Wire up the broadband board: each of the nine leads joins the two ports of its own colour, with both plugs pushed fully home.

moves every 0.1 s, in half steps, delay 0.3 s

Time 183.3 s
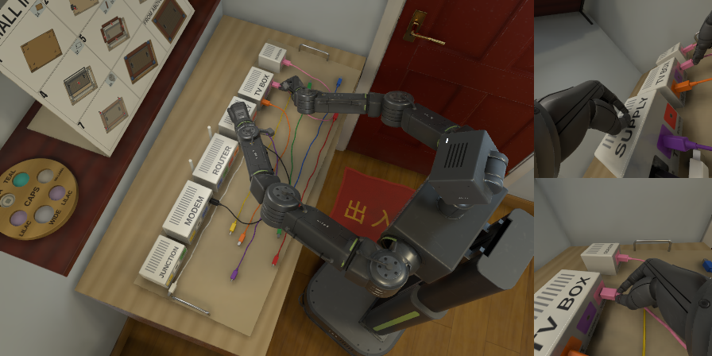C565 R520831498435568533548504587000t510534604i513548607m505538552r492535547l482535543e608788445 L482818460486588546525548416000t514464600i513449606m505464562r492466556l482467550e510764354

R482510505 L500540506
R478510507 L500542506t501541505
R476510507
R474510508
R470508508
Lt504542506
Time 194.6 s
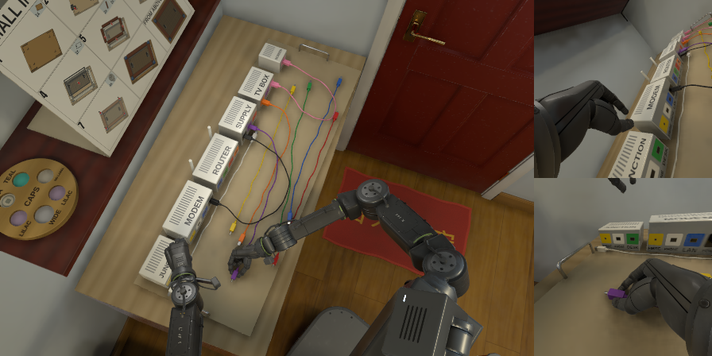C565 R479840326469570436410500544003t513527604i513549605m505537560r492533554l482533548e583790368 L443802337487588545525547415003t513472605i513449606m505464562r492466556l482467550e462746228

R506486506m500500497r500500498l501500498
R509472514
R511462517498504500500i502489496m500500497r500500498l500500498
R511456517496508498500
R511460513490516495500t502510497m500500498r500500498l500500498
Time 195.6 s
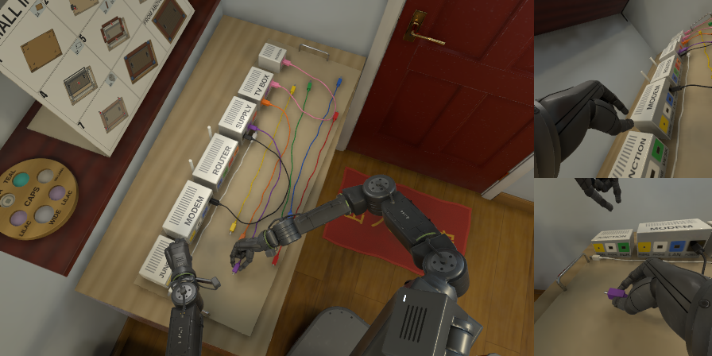C565 R481830330464566434416507554003t513528604i514550605m506537554r492533549l482534544e588789370 L443802337487588545525547415003t513472605i513449606m505464562r492466556l482467550e462746228

R504480500488516495500e504510496
Rr499501499l500501499e500504498
hold
hold
hold
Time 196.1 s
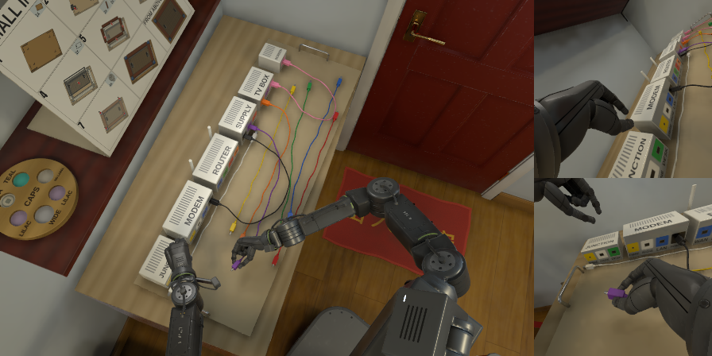C565 R481825331456560433426518565003t513528604i514550605m506538552r492534548l482535543e590791369 L443802337487588545525547415003t513472605i513449606m505464562r492466556l482467550e462746228

R514486507t502513496i501487496r500502500
R529474518i501487495
R546458531498504500500t502514495r500501500
R558448539496506498500
R567438546492510498500
R573434550490512497500i502486495
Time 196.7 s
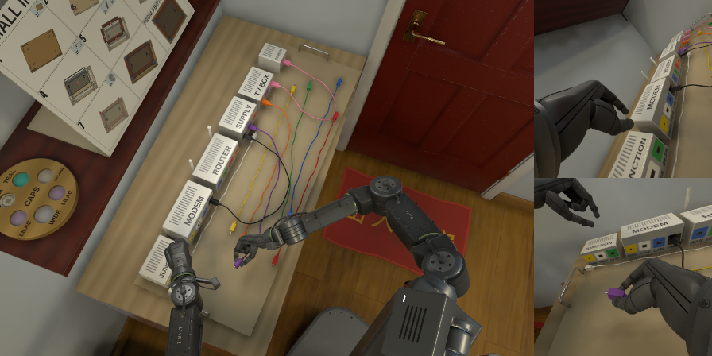C565 R485822333455560433426518565003t514528604i513549605m506538552r491536547l482535543e594789372 L443802337487588545525547415003t513472605i513449606m505464562r492466556l482467550e462746228

R575432552488514497500e578448527
R575430550488516495500
R575430550488516495500
R577428550488516495500
R577428550488516497500
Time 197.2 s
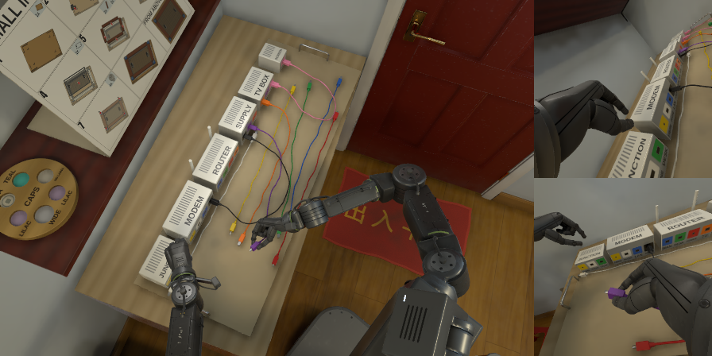C565 R499808344450556434433524570002t514529604i513550605m506538552r491536547l482535543e609781377 L444802337487588545525547415003t513472605i513449606m505464562r492466556l482467550e462746228

R577428552486516497500
R575428552486516495500
R573428550486516495500
R571430548488516495500
R567432544488516497500
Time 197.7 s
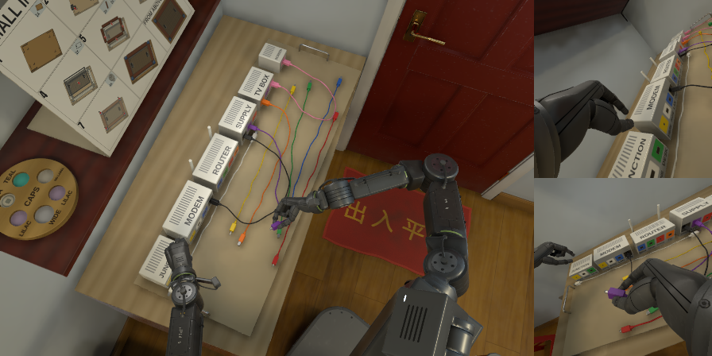C565 R514794355444552435443533575002t514529604i513550605m506538552r491536547l482535543e627769378 L444802337487588545525547415003t513472605i513449606m505464562r492466556l482467550e462746228

R558442537490514497500
R546454529492510496500
R529470518t501512496
hold
R506494502498502500500
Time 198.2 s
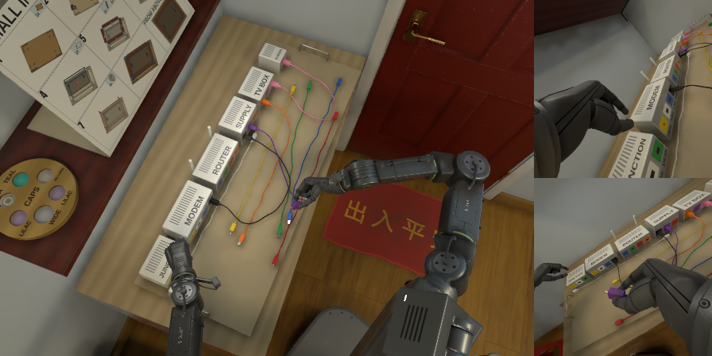C565 R527781363439548438452540578002t514529604i513550605m506538552r491536547l482535543e641760375 L444802337486588545525547415003t513472605i513449606m505464562r492466556l482467550e462746228

hold
hold
hold
hold
hold
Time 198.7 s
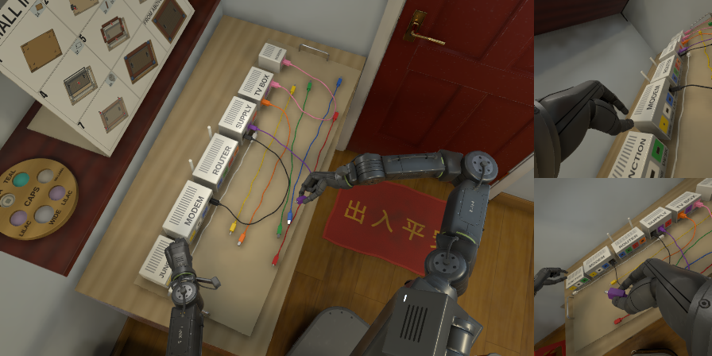C565 R529779365438547438454542578002t514529604i513550605m506538552r491536547l482535543e642759374 L444802337486588545525547415003t513472605i513449606m505464562r492466556l482467550e462746228

hold
hold
hold
hold
hold
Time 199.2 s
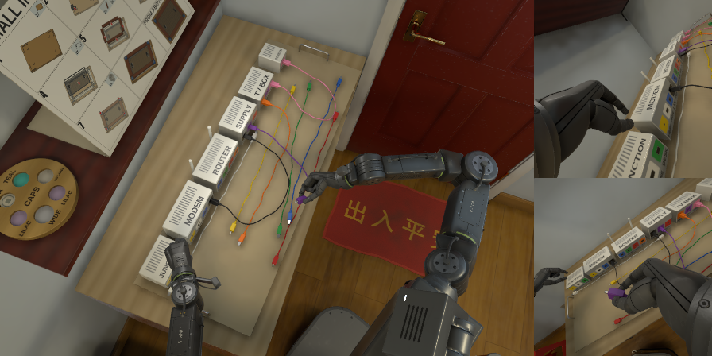C565 R529779365438547438454542578002t514529604i513550605m506538552r491536547l482535543e642759374 L444802337486588545525547415003t513472605i513449606m505464562r492466556l482467550e462746228

hold
hold
hold
hold
hold
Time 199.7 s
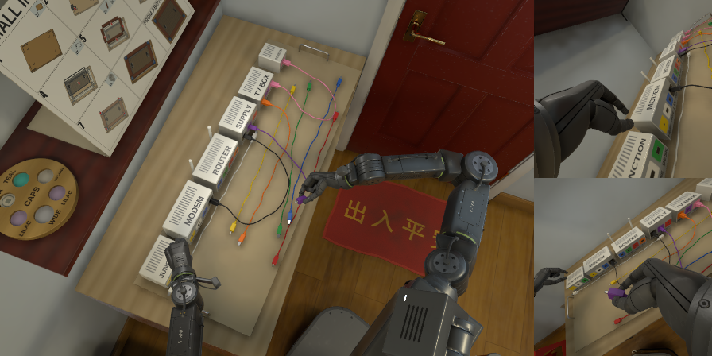C565 R529779365438547438454542578002t514529604i513550605m506538552r491536547l482535543e642759374 L444802337486588545525547415003t513472605i513449606m505464562r492466556l482467550e462746228

hold
hold
Rt500513496i503485494 B501498500
B503492500
B506484500
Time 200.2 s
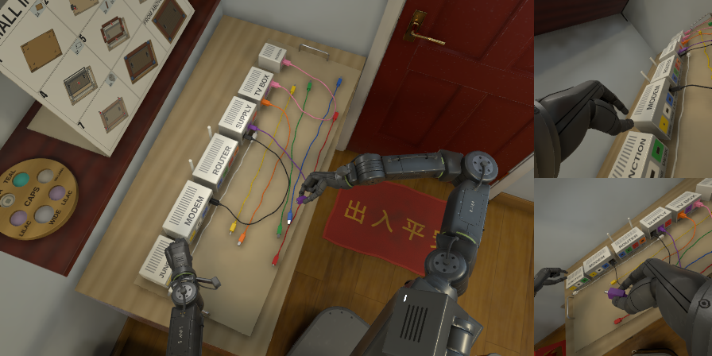C565 R529779365438547438454542578002t514529604i513550605m506538552r491536547l482535543e642759374 L444802337486588545525547415003t513472605i513449606m505464562r492466556l482467550e462746228

R504500504500500500500 B509475501
B512467501
B515459501
R504500502 B517453500
B519448501
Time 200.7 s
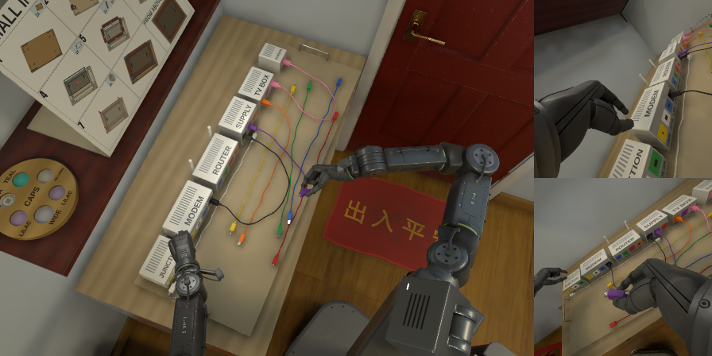C565 R532779375438548438454542578003t512528604i514549605m506538552r491536547l482535543e646759385 L447802347487588545525547416003t513472605i513449606m505464562r492466556l482467550e466746239

Rt503514495i501486495 B521443501
B523439501
B523437501
B523436501
B524436501
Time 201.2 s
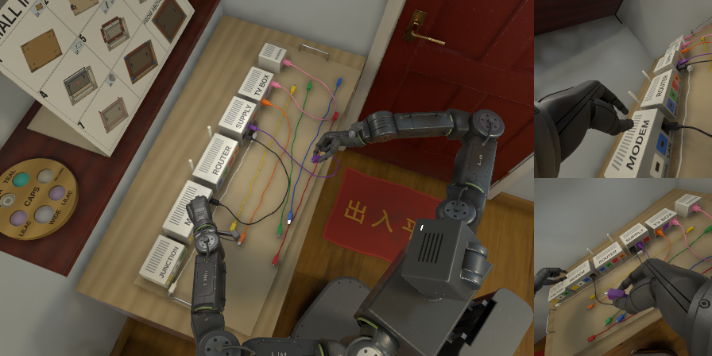C565 R544779404438548438454542578003t513528604i513550605m506538552r491536547l482535543e657759414 L459802376486588545526547416003t513472605i513449606m505464562r492466556l482467550e478746268

B524437501
B522440501
B520443501
B519448501
B518453501
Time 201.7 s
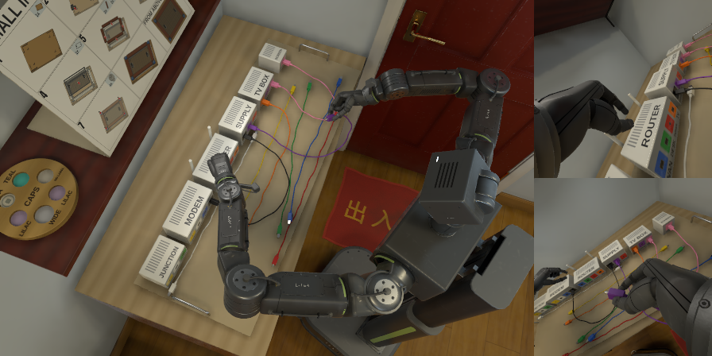C565 R557779439438548437453542578002t513528604i513550605m506538552r491536547l482535543e670759449 L472802410486588545526547416003t513472605i513449606m505464562r492466556l482467550e491746302

B515460500
B512467500
B509474500
B507482501
B503491500
